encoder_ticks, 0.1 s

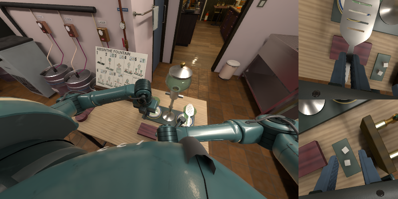R joints 68 10 -107 117 -138 99 123, 318 -10 133, 39 -13 -91, -20 -98 5, 36. L joints 44 39 -60 121 -128 101 67, 387 148 175, 14 0 -99, 1 -100 0, 10. Torso joints 496. Base. Head 20 49. Camera 103 27 641, 62 23 -75, 35 -94 0
2819,2163,833,3383,482,3172,3450,36,2550,2497,1367,3420,586,3197,2808,10,496,0,0,2048,2280,2602

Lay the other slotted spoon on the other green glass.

2799,2094,731,3346,429,3146,3564,36,2576,2467,1368,3332,586,3174,2758,7,497,0,0,2048,2280,2602
